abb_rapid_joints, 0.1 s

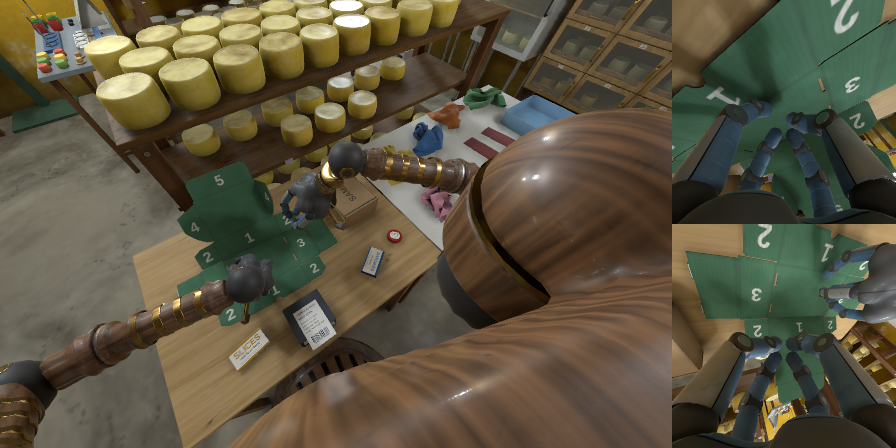R joints 77 63 -100 139 59 -73 6, 527 -166 193, 32 41 -85, 49 70 52, 15, tips 0 -18 179, 18 0 178, 0 17 179, -18 -1 179. L joints 41 56 -119 130 16 -95 16, 498 26 43, 50 -2 -87, -16 98 -11, 15, tips 0 17 179, 37 0 185, 0 -17 179, -18 0 179. Torso joints 377. Base. Camera 94 -40 818, 46 -29 -84, -53 -85 0
T_ROB_R: MoveAbsJ [77.4,62.8,-100.3,139.2,59.4,-73.0,6.4], vmax, fine, tool0;
T_ROB_R: g_MoveTo 15.5;
T_ROB_R: Set_thumb [0.0,-17.7,178.7];
T_ROB_R: Set_index [17.7,0.0,178.5];
T_ROB_R: Set_middle [0.3,17.4,178.8];
T_ROB_R: Set_ring [-17.5,-0.6,179.1];
T_ROB_L: MoveAbsJ [40.6,55.7,-119.0,129.7,16.3,-95.0,15.7], vmax, fine, tool0;
T_ROB_L: g_MoveTo 15.3;
T_ROB_L: Set_thumb [0.0,17.4,179.3];
T_ROB_L: Set_index [37.2,-0.5,185.3];
T_ROB_L: Set_middle [0.0,-17.5,179.1];
T_ROB_L: Set_ring [-18.2,-0.1,178.6];
Set_torso [377.1];
Set_base [0.0,0.0,0.0];

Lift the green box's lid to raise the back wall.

T_ROB_R: MoveAbsJ [73.1,62.8,-100.5,138.0,66.0,-79.2,14.5], vmax, fine, tool0;
T_ROB_R: g_MoveTo 15.4;
T_ROB_R: Set_thumb [0.0,-17.9,178.8];
T_ROB_R: Set_index [17.9,0.0,178.5];
T_ROB_R: Set_middle [0.3,17.6,178.9];
T_ROB_R: Set_ring [-17.7,-0.7,179.1];
T_ROB_L: MoveAbsJ [40.4,61.0,-114.4,127.3,30.8,-89.2,2.9], vmax, fine, tool0;
T_ROB_L: g_MoveTo 15.5;
T_ROB_L: Set_thumb [0.0,17.9,179.3];
T_ROB_L: Set_index [60.2,3.5,189.3];
T_ROB_L: Set_middle [0.0,-18.2,179.4];
T_ROB_L: Set_ring [-17.7,-0.2,178.8];
Set_base [-0.2,0.2,0.0];
